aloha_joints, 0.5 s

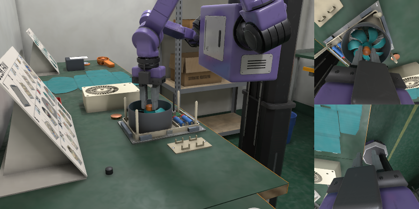R joints 137 113 53 139 32 137 -143, 312 -385 918, 0 0 -100, -85 -53 0, 31. L joints 156 1 17 126 -6 -37 99, 391 154 883, -1 0 -100, 87 -48 -1, 25. Torso joints 693. Base. Camera 508 963 1163, -16 -93 -32, -98 17 -1
[2.721, 0.018, 0.305, 2.206, -0.096, -0.650, 1.730, 0.27, 2.397, 1.973, 0.921, 2.419, 0.567, 2.392, -2.498, 0.33, 0.693, 0.000, 0.000, 0.000]

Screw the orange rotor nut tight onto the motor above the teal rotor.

[2.630, 0.279, 0.420, 2.215, -0.537, -0.779, 0.999, 0.23, 2.396, 1.974, 0.921, 2.420, 0.566, 2.392, -2.498, 0.33, 0.693, 0.000, 0.000, 0.000]
